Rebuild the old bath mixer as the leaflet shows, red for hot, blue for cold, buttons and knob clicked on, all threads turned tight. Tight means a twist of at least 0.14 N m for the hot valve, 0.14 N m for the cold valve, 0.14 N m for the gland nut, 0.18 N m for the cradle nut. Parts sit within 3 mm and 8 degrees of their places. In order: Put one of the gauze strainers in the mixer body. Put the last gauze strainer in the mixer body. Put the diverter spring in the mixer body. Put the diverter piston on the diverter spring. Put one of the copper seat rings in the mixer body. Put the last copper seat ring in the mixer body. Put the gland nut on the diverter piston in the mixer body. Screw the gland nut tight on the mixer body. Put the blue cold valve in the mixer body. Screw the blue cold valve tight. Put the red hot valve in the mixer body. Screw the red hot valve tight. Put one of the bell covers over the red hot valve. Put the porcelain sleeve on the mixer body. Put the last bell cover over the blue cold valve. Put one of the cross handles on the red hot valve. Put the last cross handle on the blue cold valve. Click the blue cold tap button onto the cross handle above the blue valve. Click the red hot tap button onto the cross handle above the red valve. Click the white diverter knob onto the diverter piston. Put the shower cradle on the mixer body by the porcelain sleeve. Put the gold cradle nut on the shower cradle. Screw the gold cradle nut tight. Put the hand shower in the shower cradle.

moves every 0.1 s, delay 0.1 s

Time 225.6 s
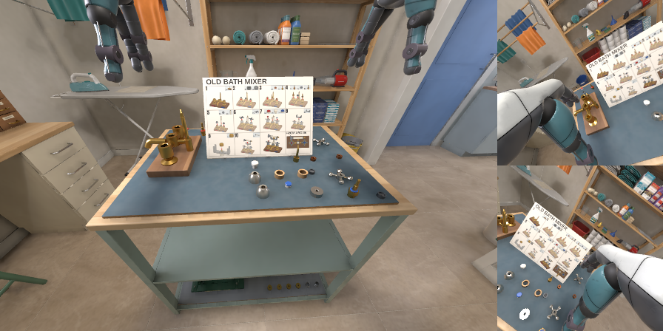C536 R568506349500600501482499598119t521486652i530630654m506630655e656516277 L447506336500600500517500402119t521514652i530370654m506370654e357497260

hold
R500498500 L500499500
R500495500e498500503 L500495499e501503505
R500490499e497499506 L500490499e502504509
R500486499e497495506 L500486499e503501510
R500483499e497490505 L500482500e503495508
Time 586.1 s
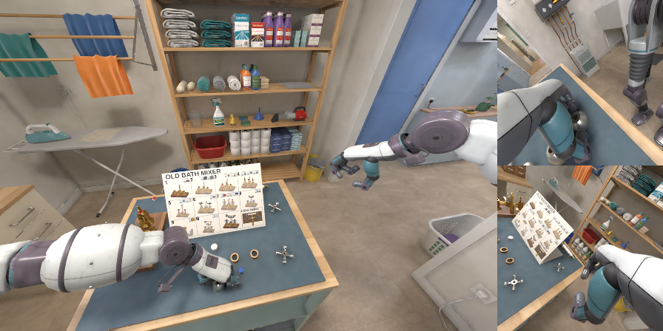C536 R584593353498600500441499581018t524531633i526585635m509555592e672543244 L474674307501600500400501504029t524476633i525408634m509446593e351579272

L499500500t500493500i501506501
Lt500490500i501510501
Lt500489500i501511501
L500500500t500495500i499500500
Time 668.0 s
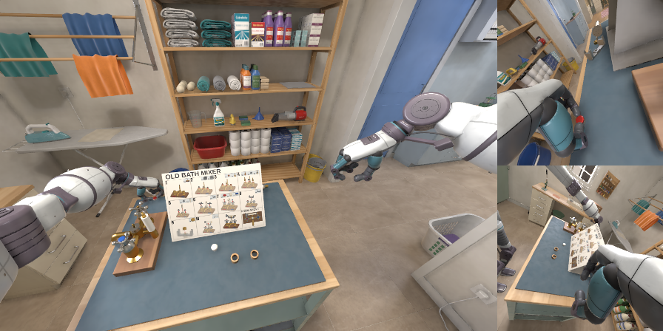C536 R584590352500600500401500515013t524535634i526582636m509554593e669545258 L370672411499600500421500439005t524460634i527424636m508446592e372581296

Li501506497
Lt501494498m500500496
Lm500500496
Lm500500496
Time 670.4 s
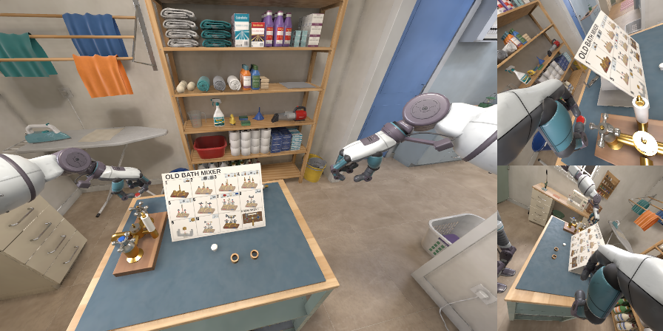C536 R584590352500600500401500515013t524535634i526582636m509554593e669545258 L381629374499600500434500425004t524460633i527426635m508444579e335550250

L505512484499499499500e497502489
L502516494
L501509500
hold
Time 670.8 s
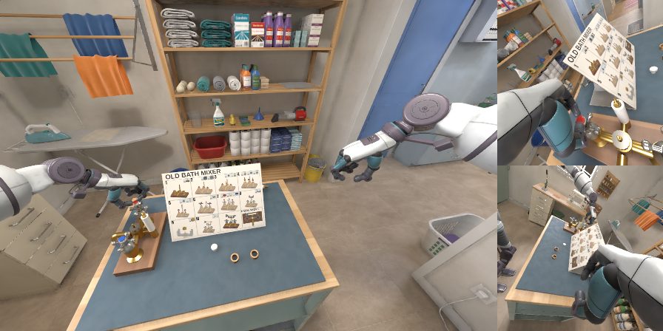C536 R583590352500600500401500515013t524535634i526582636m509554593e669545258 L383631367500600500436500423004t524460633i527426635m508444579e333550244

L500502499
hold
hold
hold
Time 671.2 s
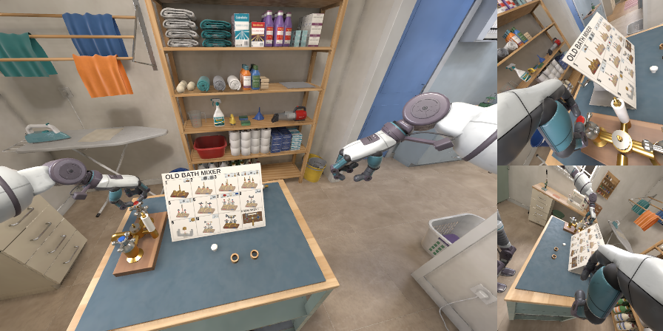C536 R583590352500600500401500515013t524535634i526582636m509554593e669545258 L383632367500600500436500423004t524460633i527426635m508444579e333550244

L498505501t501490496i501508497
L497508501t502489495i502510496
L497508501t501488495
L499505501i502511495
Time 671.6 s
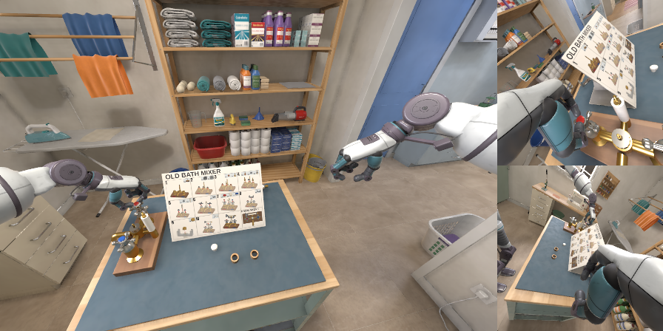C536 R583590352500600500401500515013t524535634i526582636m509554593e669545258 L383633367500600500436500423004t524460633i527426636m508444579e333551244

L500504500
L500504499
L500504500
L500503500
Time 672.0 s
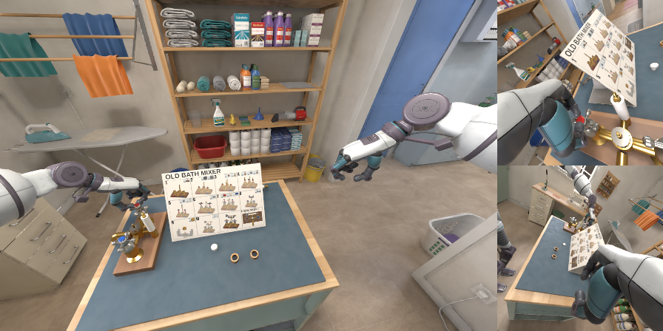C536 R583590352500600500401500515013t524535634i526582636m509554593e669545258 L383635367500600500436500423004t524459633i527426636m508444579e334552244

hold
hold
L500502500
L500504500
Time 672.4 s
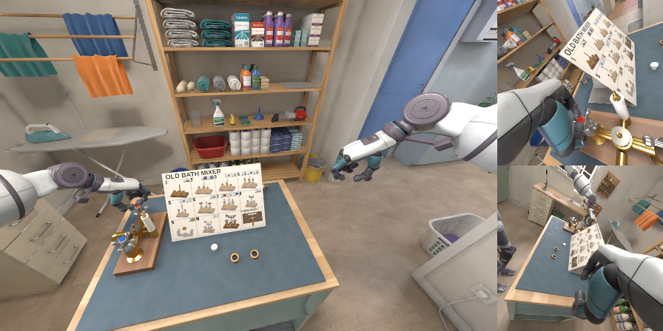C536 R583590352500600500401500515013t524535634i526582636m509554593e669545258 L382636367500600500436500423004t524459633i527426636m508444579e334552244

L500505500
L500505500
hold
hold
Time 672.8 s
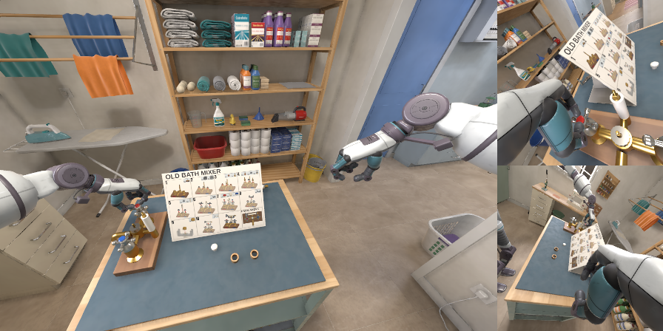C536 R583590352500600500401500515013t524535634i526582636m509554593e669545259 L382636367500600500436500423004t524459633i527425636m508444579e334552245

L500502500
L500500500
L500499500
L500498500
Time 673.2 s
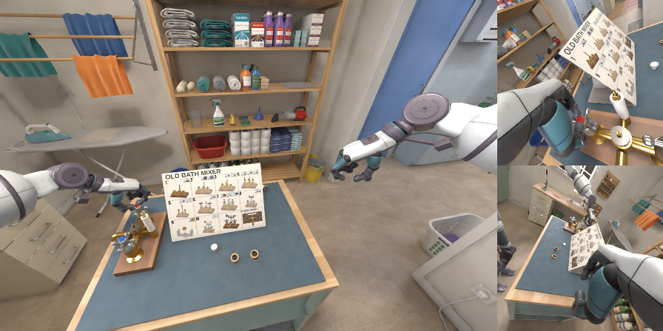C536 R583590352500600500401500515013t524535634i526582636m509554593e669545258 L382636367500600500436500423004t524459633i526425636m508444579e334552245

hold
hold
hold
L500499500500499500500t502491496i502509495
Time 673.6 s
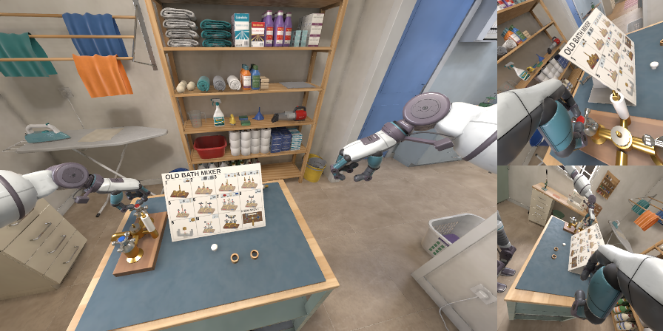C536 R584590352500600500401500515013t524535634i526582636m509554593e669545258 L382636367500600500436500423004t524459633i526425636m508444579e334552244

L500499500500498500500t501497499i501503499
L500499500500498500500t500501500i500499500
L500499500500498500500
Lt500501500
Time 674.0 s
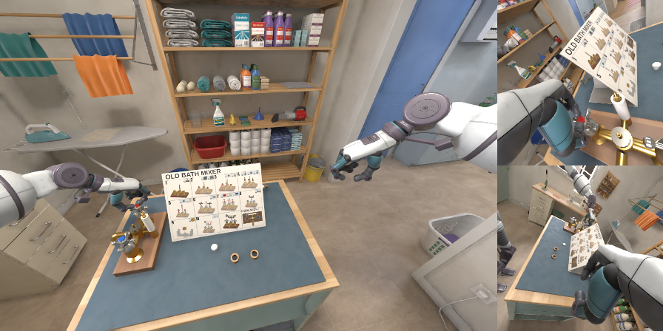C536 R583590352500600500401500515013t524535634i526582636m509554593e669545258 L382636367500600500438500422004t524460634i527425636m508444579e334552244

Lt500502500i500497500m500500501
Lt500505500i499494500m500501507
Lt500506500i499494499m500502509
Lt500504500m500502509
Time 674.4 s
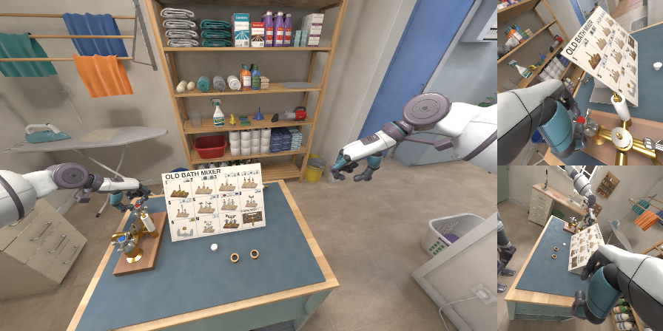C536 R583590352500600500401500515013t524535634i526582636m509554593e669545258 L382636367500600500439500421009t524463633i526421636m508445583e333552244

L500499499t500500499i500500499m500500507
L500492499t500502500i500498500m500499505
L500481500500499500500t500504500i499496500
L500468501500498500500e498488495
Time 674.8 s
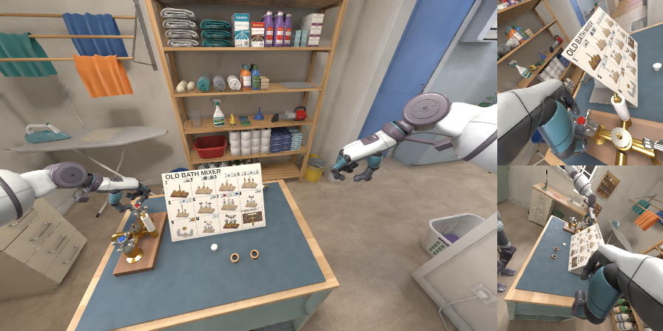C536 R583590352500600500401500515013t524535634i526582636m509554593e669545258 L382635367500600500439500421012t524465633i526419635m508446591e333551244

L501459500500498500500e498485494
L501450501500498500500i500499500e498484493
L500447500500497500500e499485495
L505449499500496500500e499485495
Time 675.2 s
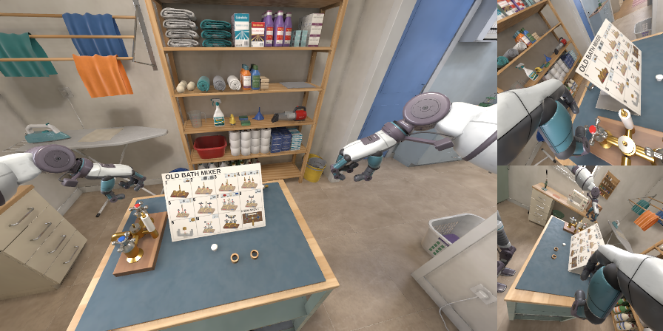C536 R583590352500600500401500515013t524535634i526582636m509554593e669545258 L382616367500600500441500419018t524469633i525414635m508445592e332546241

L512456497500494500500
L526479493499493500500
L539505488499493500500
L546524485500494500500
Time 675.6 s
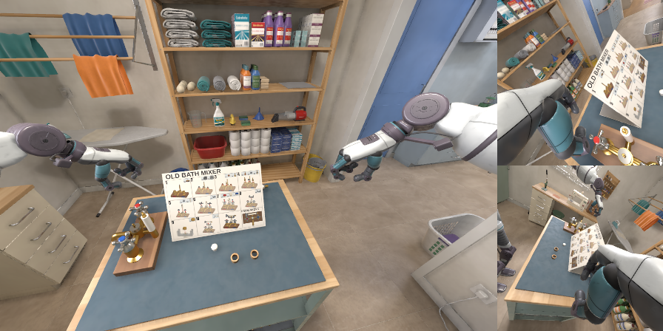C536 R583590352500600500401500515013t524535634i526582636m509554593e669545259 L389603365500600500449500414018t524469633i525414635m508445592e332541239

L545529485500494500500
L543530486500494500500e502503509
L543531486500495500500
L543531486501495500500
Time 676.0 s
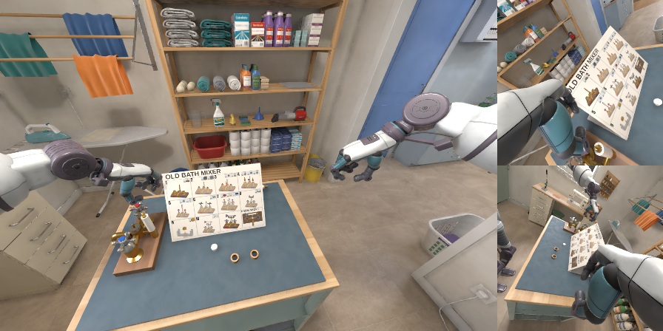C536 R584590352500600500401500515013t524535634i526582636m509554593e669545258 L407615359500600499456499410018t524469633i525414635m508445592e333543241

L544532486500495499500
L543531486500495499500
L543531486500495500500e508514523
L543531486501495500500e510515526
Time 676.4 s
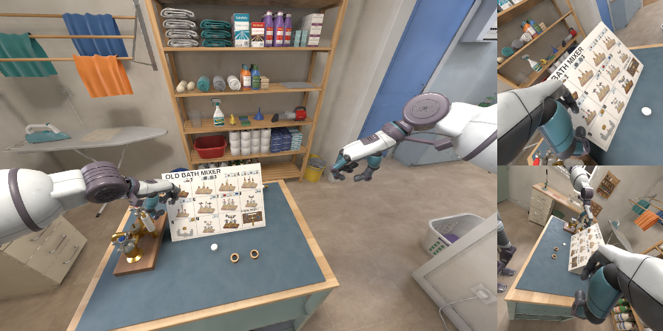C536 R583590352500600500401500515013t524535634i526582636m509554593e669545258 L425627353500600499463499407018t524469633i525414635m508445592e335548248

L544531487501495500500
L543533486500495500500
L543531487500494500500
L542532486500494500500
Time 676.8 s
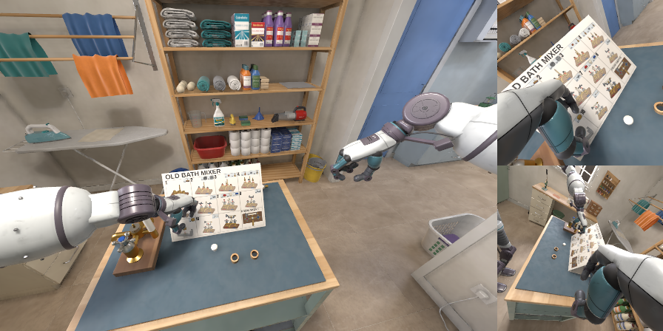C536 R583590352500600500401500515013t524535634i526582636m509554593e669545258 L440639348500600499469500405018t524469633i525414635m508445592e339555260

L541533486501495500500e520529530
L537532488501496500500
L532530490501496500500
L522528492
